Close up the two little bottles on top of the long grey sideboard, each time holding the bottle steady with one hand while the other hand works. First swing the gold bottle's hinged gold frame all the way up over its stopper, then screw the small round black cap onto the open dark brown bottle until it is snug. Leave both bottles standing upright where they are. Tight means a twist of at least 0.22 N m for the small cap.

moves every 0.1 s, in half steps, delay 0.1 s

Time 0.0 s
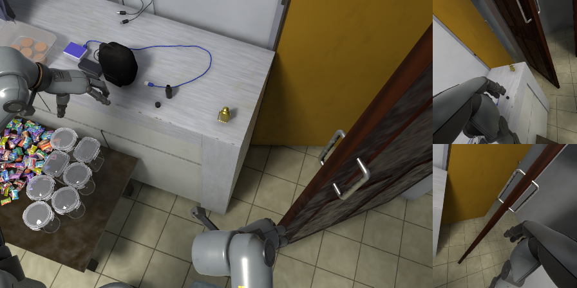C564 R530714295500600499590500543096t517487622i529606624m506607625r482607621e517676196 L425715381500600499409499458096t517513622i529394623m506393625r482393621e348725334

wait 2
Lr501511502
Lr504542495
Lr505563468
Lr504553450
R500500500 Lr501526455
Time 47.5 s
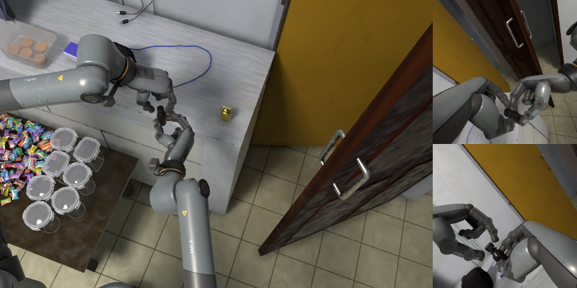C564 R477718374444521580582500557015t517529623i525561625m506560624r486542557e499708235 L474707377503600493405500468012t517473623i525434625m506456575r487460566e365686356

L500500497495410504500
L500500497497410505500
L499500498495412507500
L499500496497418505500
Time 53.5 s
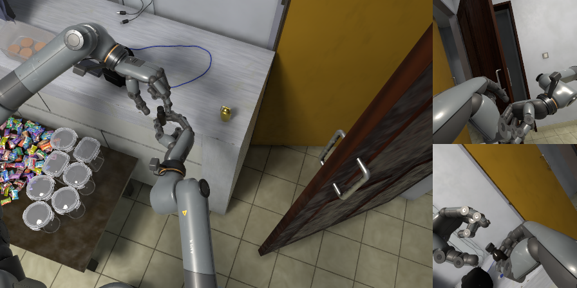C564 R477718374444521580582500557015t517529623i525561625m506560624r486542557e499708235 L474701373537574444412547504031t517486623i526421624m506456574r487460567e367703356

L495498494465468491500e458534468
L496500495476480494500e482548473
Le514558485
Le532562491
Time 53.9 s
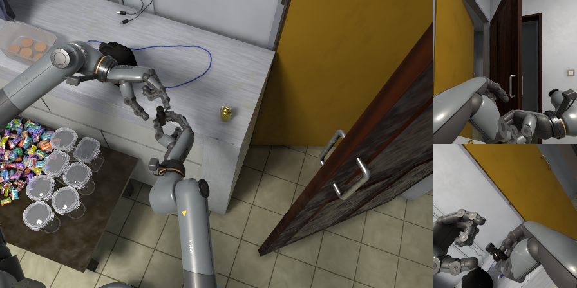C564 R476718374444521580582500557015t517529623i525561625m506560624r486542557e499707235 L473701371552559438416549477031t517487623i526421624m506456574r487460567e359712349

Le539562490
L500500500500500500500t500501500i500499500e542560487
L500498497487488498500t500507500i500494500e523552477
L505498496472474495500t500510500i501490500
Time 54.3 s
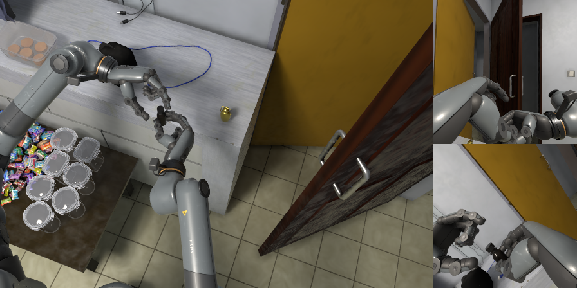C564 R477718374444521580582500557015t517529623i525561625m506560624r486542557e499708235 L474700371554556437417549473033t516488623i527419624m506456574r487460567e368728345

L507496496464466492500
L510496496461464489500
L512496495461464489500
L514496495460464490500
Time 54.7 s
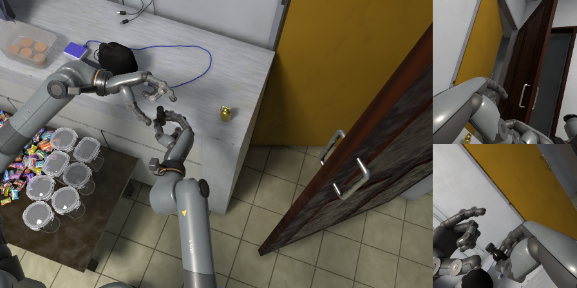C564 R477718374444521580582500558015t517529623i525561625m506560624r486542557e499708235 L477699371573535441432541439046t516496623i527411624m506456574r487460567e360733337

L514496495460466490500
L513496494462468491500
L512494495465470491500
L512494492468472491500e515544468
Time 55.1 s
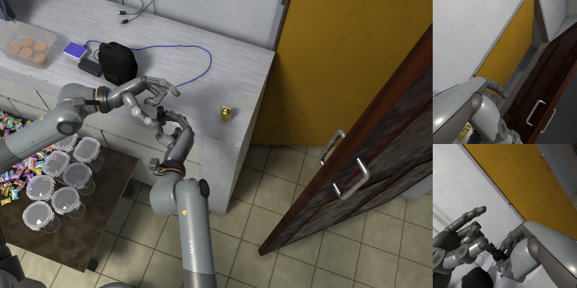C564 R477718374444521580582500558015t517529623i525561625m506560624r486542557e499708235 L480697370588515454452523415046t516497623i527411624m506456574r487460567e353731332

L512494492469472490500e556586448
L512494495468470491500e591604431
L513494497465468491500e608594426
L512496495471474494500e592564441
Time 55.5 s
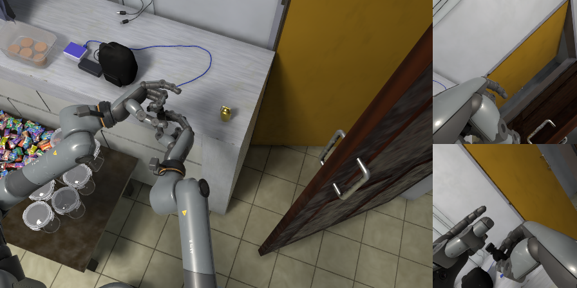C564 R477718374444521580582500557015t517529623i525561625m506560624r486542557e499708235 L483696370596499473473503404046t516497623i527411624m506456574r487460567e369751318

L507496496480482496500e562536461
L503498500490490498500
hold
L500500500
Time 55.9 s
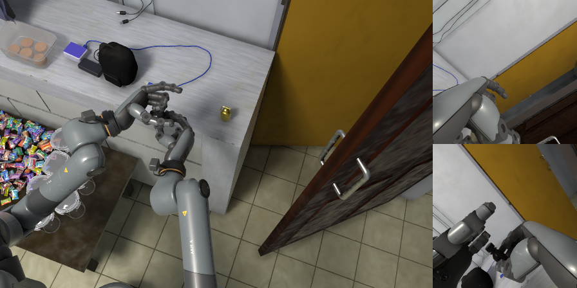C564 R477718374444521580582500557015t517529623i525561625m506560624r486542557e499708235 L484695370598495482481494402046t516497623i527411624m506456574r487460567e378756313

hold
hold
Lt510494502i501494500m500500504
Lt540472497i502479495m500494524r500500512
Lt556447482i504463486m500457549r499482542
